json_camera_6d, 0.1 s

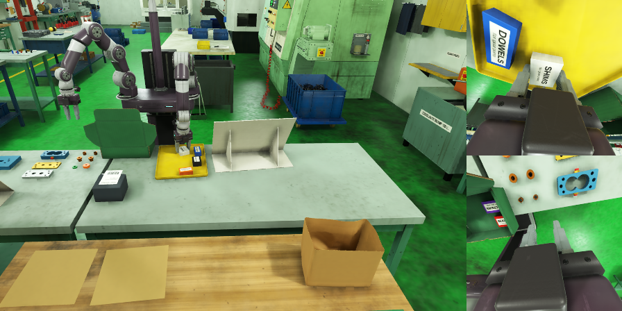R -858 -206 1629, -1 90 44, -100 2 -7, 36. L -286 -37 1723, -12 76 64, -88 22 -42, 54. Base. Camera 1695, 2 -87 -49
{"right": {"position": [-0.858, -0.206, 1.629], "rotation": [0.074, 0.440, -0.895, -0.997, 0.021, -0.072], "gripper": 0.036}, "left": {"position": [-0.286, -0.037, 1.723], "rotation": [0.460, 0.614, -0.642, -0.880, 0.218, -0.422], "gripper": 0.054}, "base": [0.000, 0.000, 0.000]}

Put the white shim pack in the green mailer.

{"right": {"position": [-0.858, -0.206, 1.628], "rotation": [0.074, 0.441, -0.895, -0.997, 0.020, -0.073], "gripper": 0.036}, "left": {"position": [-0.285, -0.036, 1.725], "rotation": [0.460, 0.614, -0.641, -0.880, 0.219, -0.421], "gripper": 0.045}, "base": [0.000, 0.000, 0.000]}
